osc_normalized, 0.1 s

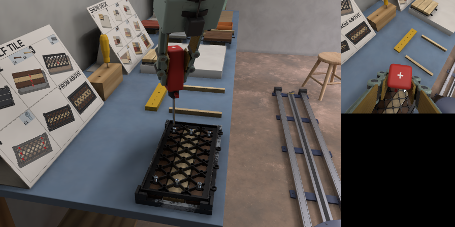R 706 80 162, 22 -38 -90, -87 -50 0, 41. Camera 563 777 452, 18 -85 -50, -98 -21 -1

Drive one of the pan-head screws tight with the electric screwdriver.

[0.001, -0.001, -0.022, 0.000, 0.000, 0.000, 0.64]
